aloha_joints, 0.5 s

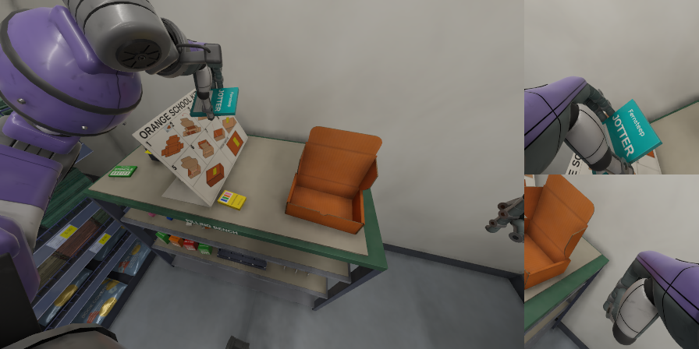R joints 30 111 -30 127 80 -18 22, 416 -329 1088, 19 7 -98, 92 33 21, 0, tips 21 44 80, 17 48 125, 6 43 75, -10 40 66. L joints 79 59 -31 138 43 -107 61, 452 259 1235, 36 10 -93, -89 -24 -38, 69, tips 15 1 124, 21 -83 125, 4 -83 125, -13 -79 122. Torso joints 497. Base. Head 20 46. Camera 123 28 1392, 65 24 -72, 34 -94 0
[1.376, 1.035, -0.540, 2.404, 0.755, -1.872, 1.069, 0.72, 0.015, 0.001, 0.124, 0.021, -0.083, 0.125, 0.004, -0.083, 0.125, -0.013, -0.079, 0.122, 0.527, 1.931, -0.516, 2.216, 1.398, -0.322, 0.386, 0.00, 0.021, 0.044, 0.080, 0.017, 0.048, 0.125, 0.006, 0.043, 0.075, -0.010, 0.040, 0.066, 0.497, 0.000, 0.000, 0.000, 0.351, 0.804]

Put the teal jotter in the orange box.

[1.378, 1.033, -0.541, 2.404, 0.755, -1.874, 1.068, 0.56, 0.016, -0.021, 0.125, 0.021, -0.071, 0.124, 0.004, -0.076, 0.124, -0.013, -0.077, 0.121, 0.527, 1.932, -0.517, 2.215, 1.399, -0.320, 0.385, 0.00, 0.021, 0.045, 0.080, 0.017, 0.047, 0.125, 0.006, 0.043, 0.075, -0.010, 0.040, 0.066, 0.497, 0.007, -0.023, 0.026, 0.350, 0.804]
